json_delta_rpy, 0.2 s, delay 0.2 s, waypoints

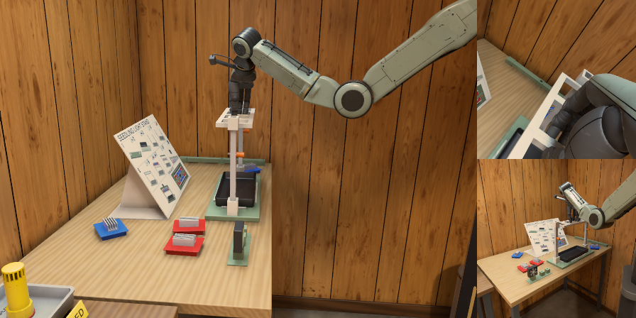R 543 513 306, 5 7 -100, 97 -26 3, 10, tips 20 42 148, 27 71 150, 5 71 149, -16 70 145. Base. Camera -667 800 489, 93 -23 -27, -24 -97 1

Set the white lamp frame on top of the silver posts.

{"arm": {"position": {"x": -0.4, "y": -0.9, "z": -32.5}, "rotation": {"roll": -0.1, "pitch": 0.1, "yaw": 0.0}, "grip": 0.00, "thumb": {"thumb_x": -1.4, "thumb_y": 18.2, "thumb_z": -6.1}, "index": {"index_x": -0.3, "index_y": -11.5, "index_z": -3.9}, "middle": {"middle_x": 0.3, "middle_y": -4.0, "middle_z": -1.5}, "ring": {"ring_x": 0.5, "ring_y": -2.8, "ring_z": -0.7}}, "base": {"forward": -0.9, "left": 0.0, "turn_left": 0.0}}
